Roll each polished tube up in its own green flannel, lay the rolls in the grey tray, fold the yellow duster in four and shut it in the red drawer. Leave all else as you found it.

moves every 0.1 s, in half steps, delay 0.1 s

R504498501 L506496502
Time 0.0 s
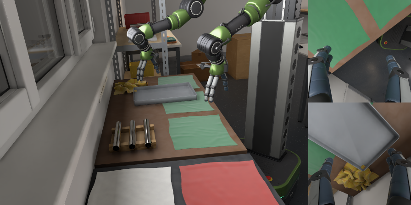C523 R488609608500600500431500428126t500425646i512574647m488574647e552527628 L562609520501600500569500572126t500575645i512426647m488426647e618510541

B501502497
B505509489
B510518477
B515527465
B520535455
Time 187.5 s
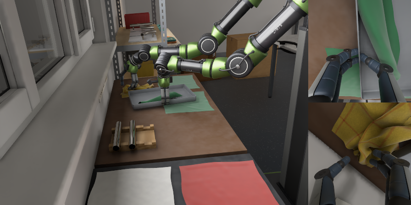C523 R454628629468595499578525442048t500468646i512536647m488531647e569571599 L506634568499600501497499600000t500507644i512491646m488494646e582573505

R510456498500502494500
R520460497498506492500
R532464495498514490500
R550470493496522486500
R566476492494530484500
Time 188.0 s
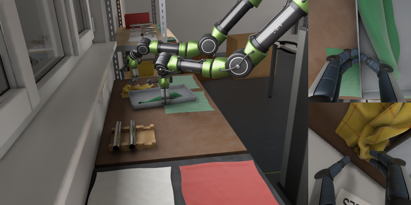C523 R458621629474596500575520438046t500468646i512531647m488531647e570572598 L506634568499600501497499600000t500507644i512491646m488494646e582573505

R580482490493536482500 Lt500480488i500517492
R588486491493540482500
R592490489493544482500
R594494489495546482500
R594500489495546482500t500505500i500495500m500495500
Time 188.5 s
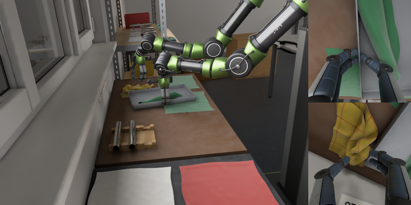C523 R474618628485599500558509419046t500468646i512531647m488531647e577577595 L506634568499600501497499600000t500507644i512491646m488494646e582573505

R592506487496546484500
R590512485496546484500t500505500i500495500m500495500
R591516483496548486500i500498500m500498500
R586518485498546486500t500511497i500492498m500492498
R580518486498542488500t500504499i500497499m500497499
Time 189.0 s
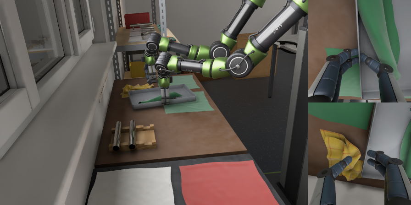C523 R491621625495600501531502405032t500475645i512525646m488525646e584582593 L506634568499600501497499600000t500507644i512491646m488494646e582573505

R566514488498534490500t500510497i500492498m500492498
R550510491498526492500t500496501i500502501m500502501
R534506493500518494500
hold
Rt500497501
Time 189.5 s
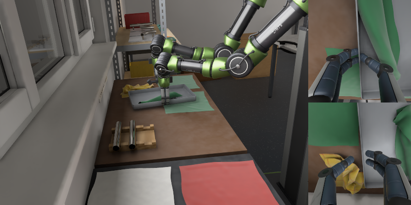C523 R501623624500600501514501401030t500476645i512523646m488523646e588584592 L506634568499600501497499600000t500507644i512491646m488494646e582573505

hold
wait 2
R502500498t500502500i500499500m500499500
R500504496t500507498i500495499m500495499
R496508494498498500500t500503500i500498500m500498500
R494514492t500508498i500493499m500494499
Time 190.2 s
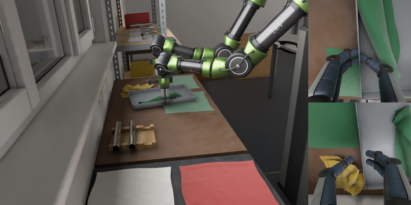C523 R501624623500600501514501401024t500480644i512521646m488521646e588584592 L506634568499600501497499600000t500507644i512491646m488494646e582573505

R492520490t500497501i500501501m500501501
R492524490
R494526490500498502500
R496526492
R498528494i500501500m500501500
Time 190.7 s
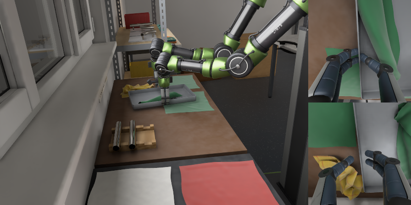C523 R499629622500600500515500401027t500477645i512521647m488521647e587584591 L506634568499600501497499600000t500507644i512491646m488494646e582573505

R500526496
R500526496
R502522498500500500500
R502516498
R502510498
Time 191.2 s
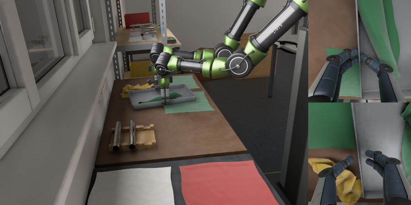C523 R499634621500600500515500401028t500477645i512522647m488522647e587584591 L506634568499600501497499600000t500507644i512491646m488494646e582573505

hold
hold
hold
Rt500504500i500495500m500495500
hold
Rt500505500i500494500m500495500
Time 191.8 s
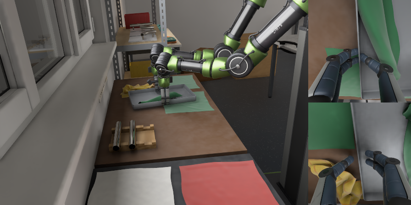C523 R499635621500600500515500401023t500479645i512519647m488519647e587584591 L506634568499600501497499600000t500507644i512491646m488494646e582573505

Rt500505500i500494500m500494500
Rt500505500i500494500m500495500
Rt500505500i500494500m500494500
Rt500505500i500494500m500494500
Rt500505500i500494500m500494500
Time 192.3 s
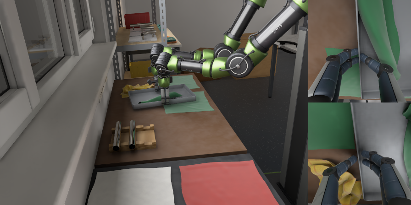C523 R499635621500600500515500401008t500486645i512511647m488511647e587584591 L506634568499600501497499600000t500507644i512491646m488494646e582573505

Rt500505500i500494500m500494500
Rt500505500i500495499m500494499
Rt500502499i500498499m500498499
Rt500510495i500492496m500492496
Rt500518490i500486493m500486493
Rt500521488i500483491m500483491
R502498498
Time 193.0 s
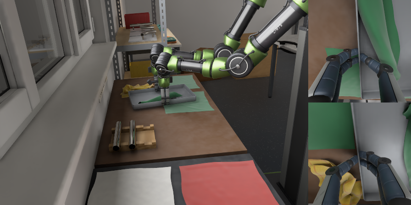C523 R499635621500600500515500401000t500491644i512505646m488506646e587584591 L506634568499600501497499600000t500507644i512491646m488494646e582573505

Rt500520489
Ri500483492
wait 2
R502496498
R502494498 L502494498
R502490498 L502492498
R502488498 L502488498500500500500
R502484498 L502486498
R502484498 L502484498500500498500
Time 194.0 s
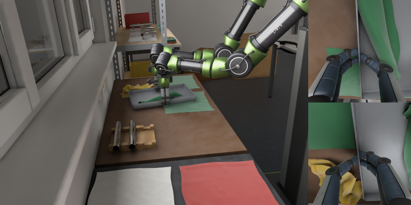C523 R499634621500600500515500401000t500491644i512505646m488506646e587584591 L506634568499600501497499600000t500507644i512491646m488494646e582573505

R504482498 L502484498
R506484498 L502484498
R508484496500502500500 L504486496
R510486496500504500500 L504486494500500500500
R512486494500506500500 L506488494
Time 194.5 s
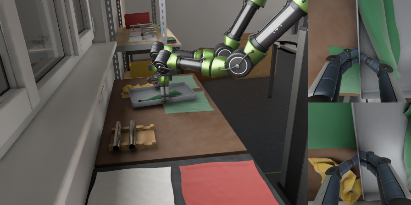C523 R499632621500600500515500401000t500491644i512505646m488506646e587584591 L506631568500600501497499600000t500507644i512491646m488494646e582573505

R514488492500506500500 L506488492
R518490493500506500500 L506490492
R518490493500506500500 L506490492
R518490493502508500500 L506492492
R518492493502508500500 L506492492
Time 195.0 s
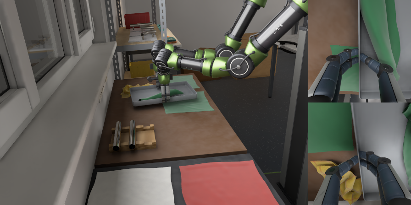C523 R502630620500600499510499401000t500491644i512505646m488506646e589585590 L507630567500600500497500600000t500507644i512491646m488493646e582574504

R518492491502508500500 L506490490
R518492493500508500500 L506490490
R518490493500508500500
R516492494 L504492492i500515494m500515493
R512492494500504500500 L504492494
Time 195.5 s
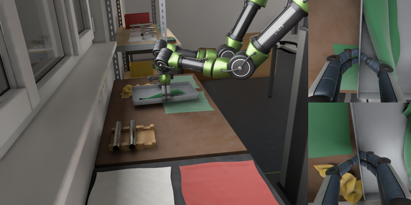C523 R505629619500600500505500400000t500491644i512505646m488506646e591586590 L508629566500600500497500600000t500507644i512492646m488493646e583575503

R510494494
R506496496500502500500
hold
hold
R502496498 L502494498
R502486498e496488500 L502486498e496486502
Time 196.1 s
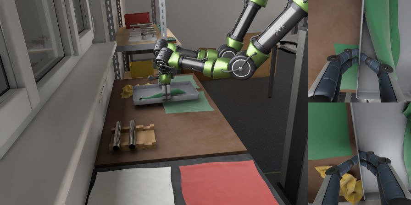C523 R506629619500600500504500400000t500491644i512505646m488506646e592586590 L508629565500600500497500600000t500507644i512492647m488493646e584575503

R502470498e496472500 L502470498e496472502
R502456498e496458500 L502456498e496456502
R504452498e496452500 L502450498e496452502
R504462498e498462500 L504460498e496460502
hold
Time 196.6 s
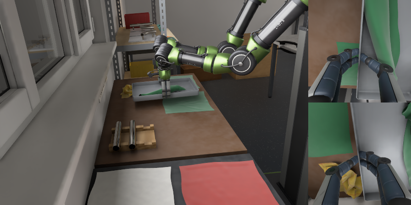C523 R506622619500600500504500400000t500491644i512505646m488506646e592580590 L508622565500600500497500600000t500507644i512492647m488493646e583568503

R502488498
hold
hold
hold
hold
R504496496 L504496496
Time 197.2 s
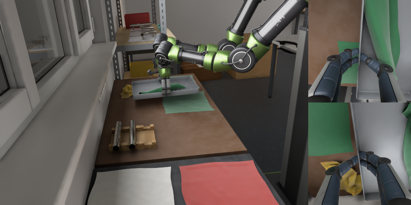C523 R506621619500600500504500400000t500491644i512505646m488506646e592578590 L508621565500600500497500600000t500507644i512492647m488493646e584567503

R508498492 L506496492
R512500488 L510498488
R516500484 L516498484
R521500479 L523500479
R525500475 L527500473
R531502469 L531500469
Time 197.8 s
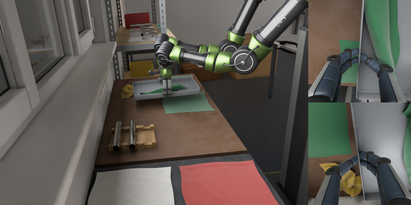C523 R508621617500600500504500400000t500491644i512505646m488506646e595580589 L510622563500600500497500600000t500507644i512492647m488493646e587570501

R537502463 L535502465
R541504459 L541504459
R545504455 L545504455
R547506453 L547504453
R547506451 L545504451
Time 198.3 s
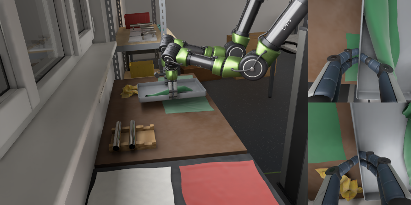C523 R515623609500600500504500400000t500491644i512505646m488506646e602582586 L517623556500600500497500600000t500507644i512492647m488493646e595576495

R545506451 L545504451
R544506449 L543506451
R540506449 L540506449m500516492
R536504447 L536506447
R534506445 L532504445
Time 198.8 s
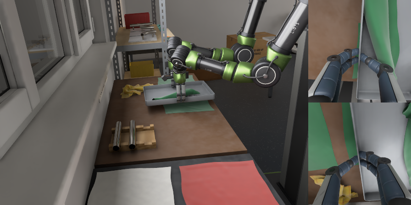C523 R524624599500600500504500400000t500491644i512505646m488506646e610584584 L526625545500600500497499600000t500507644i512492647m488493646e603581489

R528504443i500483491 L530504443
R524506441 L524504441
R520504439 L520504439
R516504436 L516504438
R514504436 L514504436
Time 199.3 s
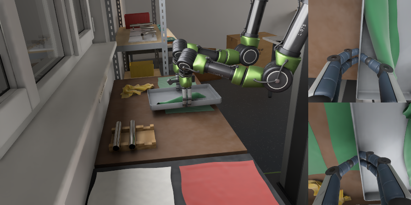C523 R528626589500600500504500400000t500491644i512505646m488506646e613585582 L530626535500600500497499600000t500507644i512492647m488493646e610583484

R514506436 L514504436
R514506436 L512504436
R512504438 L512504438
R510504442 L512504442
R510502448 L510502448
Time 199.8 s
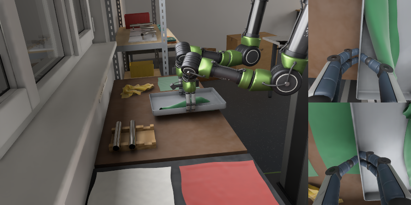C523 R530627577500600500504500400000t500491644i512505646m488506646e614585580 L532627523500600501497499600000t500507644i512492647m488493646e615585480

R509502454 L509502456
R507502462 L507500462
R507500468 L507500470
R505500476 L505498476
R505500482 L504498484
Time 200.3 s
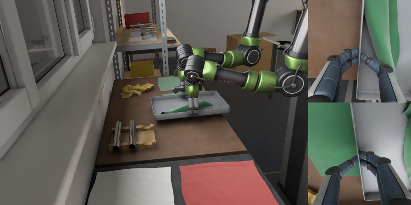C523 R531628569500600500504500400000t500491644i512505646m488506646e613585579 L533628515500600501497499600000t500507644i512492647m488493646e617585478

L502498490
hold
hold
hold
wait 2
L502496502
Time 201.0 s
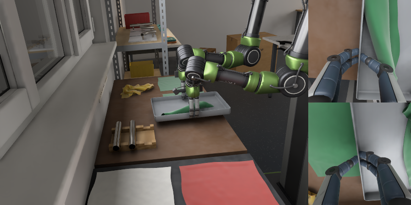C523 R532628567500600500504500400000t500491644i512505646m488506646e613585579 L533628513500600500497500600000t500507644i512492647m488493646e618585478

R502498502
hold
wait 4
B500502500
B500503500
R502498498 B500504500
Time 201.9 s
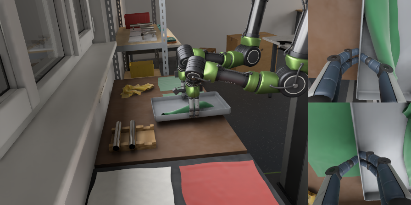C523 R532628567500600500504500400000t500491644i512505646m488506646e613585578 L533628513500600500497500600000t500507644i512492647m488493646e618585477

B500505500
B500507500
B500507500
B500508500
B500509500
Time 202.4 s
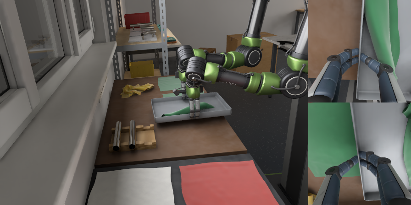C523 R532628563500600500504500400000t500491644i512505646m488506646e613585575 L533628510500600500497500600000t500507644i512492647m488493646e618585474

B500510500
B500510501
B500510501
B500510500
B500511500
